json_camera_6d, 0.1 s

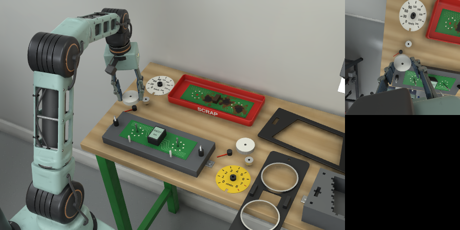R -135 -68 1647, 10 70 71, 99 -4 -10, 54. Base. Camera 1163, -9 -70 -70
{"arm": {"position": [-0.135, -0.068, 1.647], "rotation": [0.045, -0.714, 0.699, 0.994, -0.036, -0.100], "gripper": 0.054}, "base": [0.000, 0.000, 0.000]}

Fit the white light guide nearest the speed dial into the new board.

{"arm": {"position": [-0.127, -0.047, 1.608], "rotation": [0.201, -0.702, 0.683, 0.975, 0.078, -0.207], "gripper": 0.046}, "base": [0.000, 0.000, 0.000]}
